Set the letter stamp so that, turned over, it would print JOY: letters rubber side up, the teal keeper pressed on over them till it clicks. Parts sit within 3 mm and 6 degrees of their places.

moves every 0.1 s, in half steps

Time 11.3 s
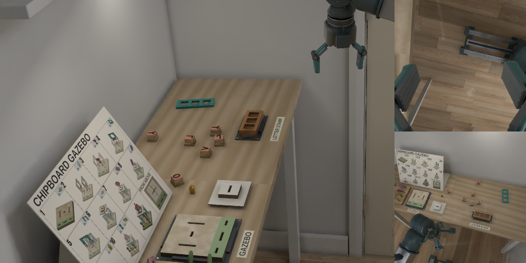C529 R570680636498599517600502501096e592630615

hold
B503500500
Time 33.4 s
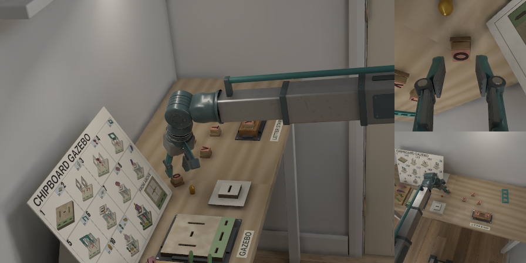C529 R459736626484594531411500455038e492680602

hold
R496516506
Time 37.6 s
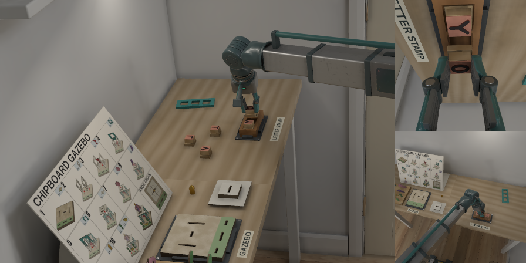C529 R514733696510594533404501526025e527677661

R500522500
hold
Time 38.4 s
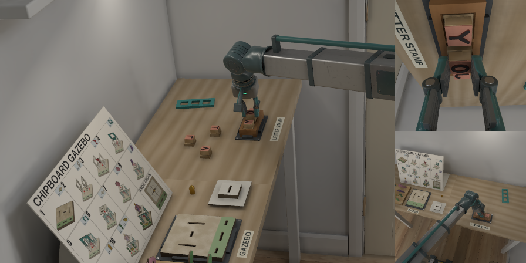C529 R514735695509594534403500526025e528680661

R498514501
R500514500500500500500
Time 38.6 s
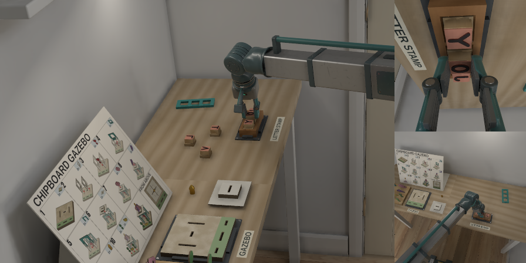C529 R513736696508594533403500525025e528681661

R500514500
hold
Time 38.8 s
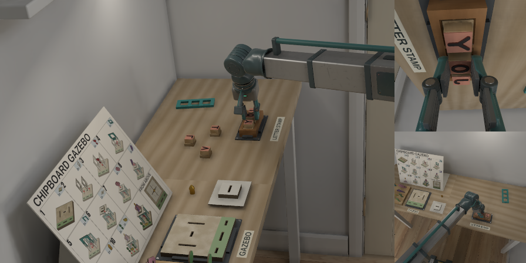C529 R513738696508594533403500526025e528682661

hold
hold
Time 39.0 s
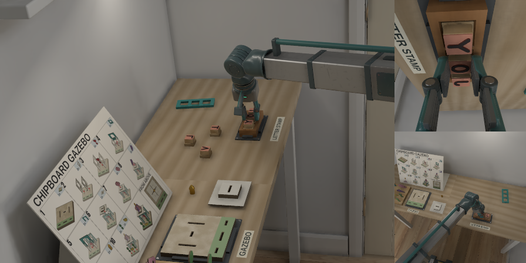C529 R513738696508594533403500526025e528682661

hold
R500500500500500500513
hold
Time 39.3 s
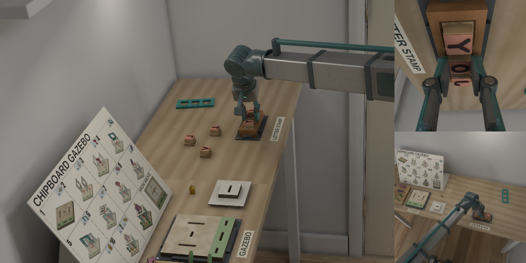C529 R513738696509594533403500526025e528682661

hold
hold
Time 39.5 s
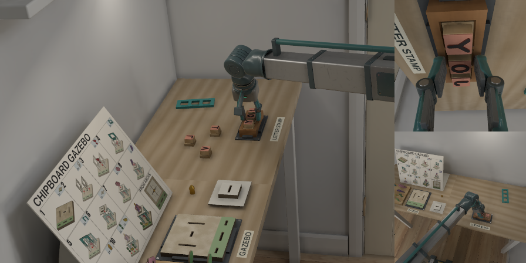C529 R513738696508594533403500526038e528682661

hold
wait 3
R499470503
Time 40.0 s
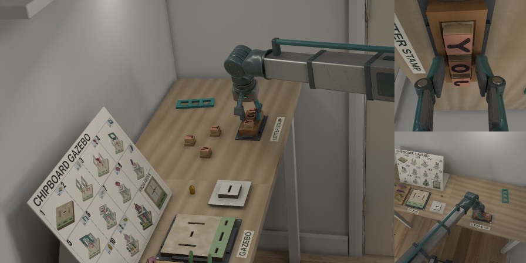C529 R513738696508594533403500526038e528682661

R492444511500494500532
R469442545500470500500
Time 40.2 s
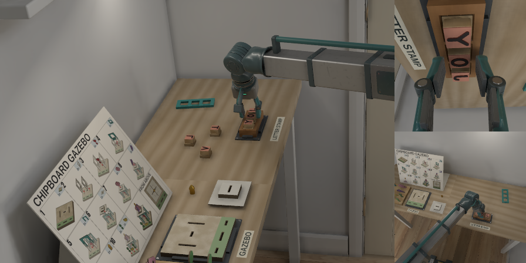C529 R513734696508594533403500525038e528679662

R441460579501442502500
R425484602503420501500
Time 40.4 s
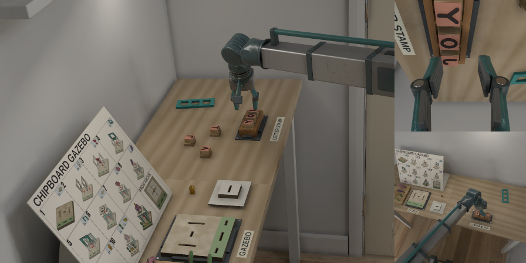C529 R509730701503594534401499511049e526676666

R423494605503410501500
R427498596503406501500
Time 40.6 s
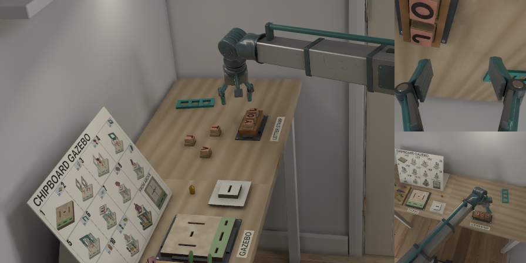C529 R502729711494594534401499486070e524675675

R432500592503406501500
R434500588503404501500
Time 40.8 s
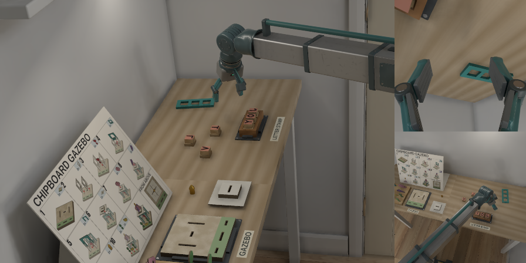C529 R496729718485594532409499459070e523675683

R436500587503404501500
R434502587501404502500
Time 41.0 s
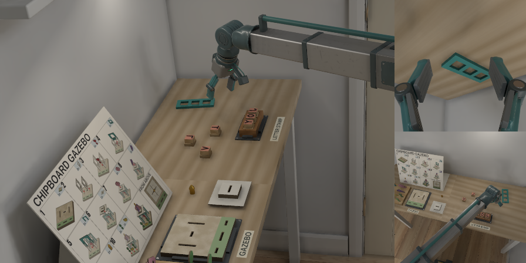C529 R491729726476593527424499435070e522675693

R433506589501404502500
R427518587501408502500
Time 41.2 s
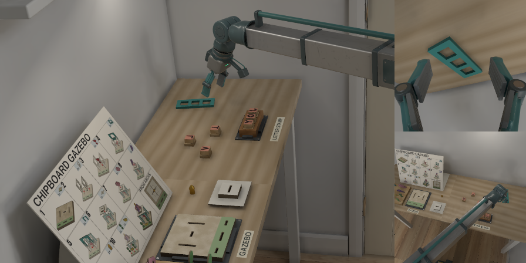C529 R485730733469593519445499417070e519676704

R427532583504414503500
R436544561503432501500
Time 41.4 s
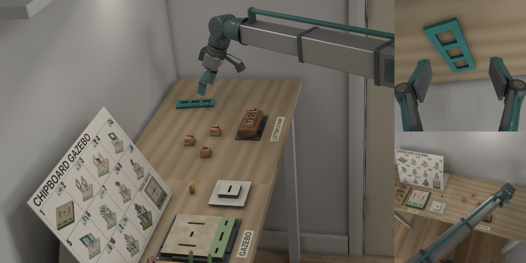C529 R479732741465593511468499405070e515678716

R452548539503454501500
R473536518500474500500
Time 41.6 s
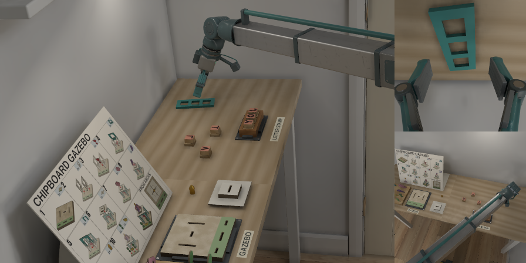C529 R474736745463593506485500401070e511681723

hold
R498506501
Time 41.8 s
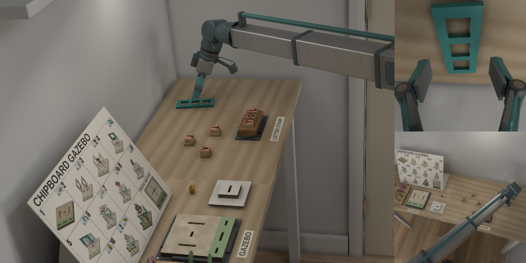C529 R472738746463593504490500401070e510684725

hold
hold
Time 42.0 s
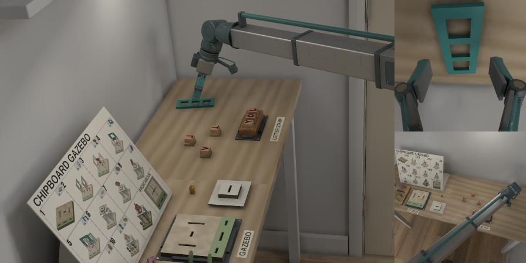C529 R472738746463593504490500401070e510684725

hold
R492516502501500502500
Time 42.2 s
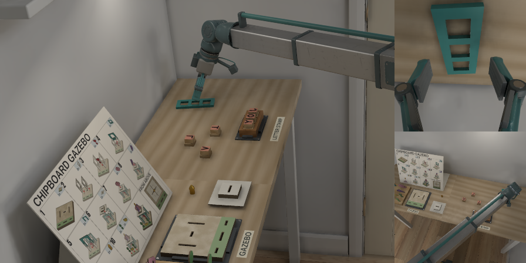C529 R472738746463593504490500401070e510684725

R485532501
R483540502
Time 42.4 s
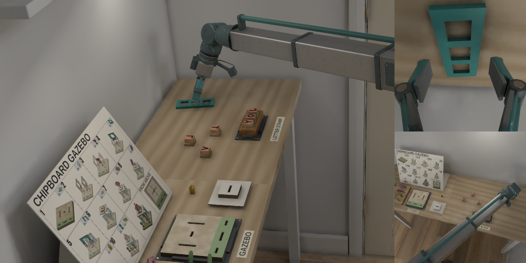C529 R471742746462593504490500401070e509686725

R487534500
R492524502
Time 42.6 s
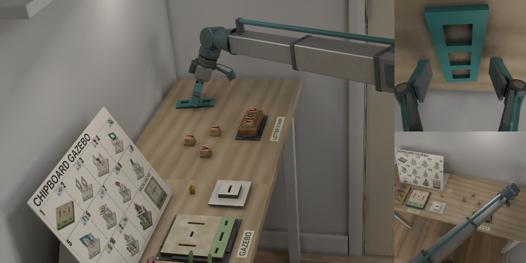C529 R470744746462593504490500401070e508689725

R496514500
hold
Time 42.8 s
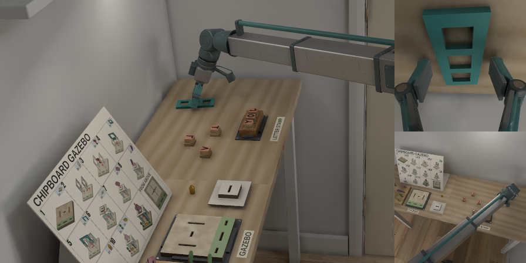C529 R469746746462592504490500401070e507690725

hold
R500500500500500500472
hold
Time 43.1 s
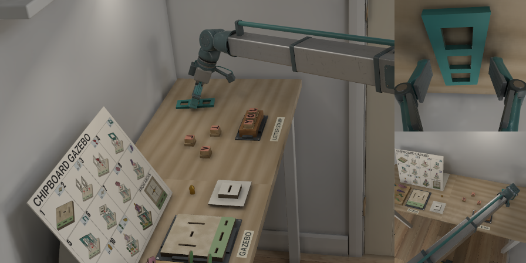C529 R469746746462592504490500401070e507690725

hold
hold
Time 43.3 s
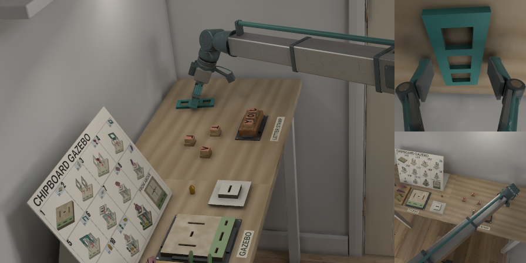C529 R469746746462592504490500401062e507690725

hold
hold
